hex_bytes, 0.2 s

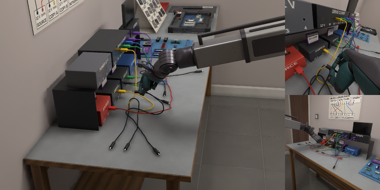R -41 704 1377, -45 89 -8, -8 5 100, 0, tips 18 39 104, 19 58 103, 7 32 70, -8 28 64, -17 31 56. Base. Camera 777, -2 46 89, 100 4 0

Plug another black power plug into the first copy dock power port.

84C92182A73681E9A9FFF800800800800800800800800800800800800800800800800800800
